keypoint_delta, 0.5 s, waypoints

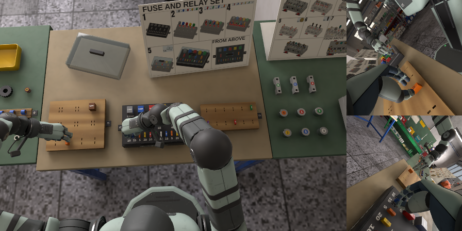R -154 968 240, -7 100 -1, -100 -7 -5, 1, tips 13 33 105, 20 46 105, 5 47 105, -9 36 47. L -408 968 223, 4 100 0, -100 4 -5, 17, tips 12 -24 105, 20 -54 105, 5 -54 105, -8 -34 55. Base. Camera 1897, -1 95 31, 100 1 0

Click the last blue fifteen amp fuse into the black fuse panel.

R504500501493500500502500501t502514495i498492497m500494497r500500500 L502501500504499501496500501t500499500i500501500m500500500r500500499 B500500500
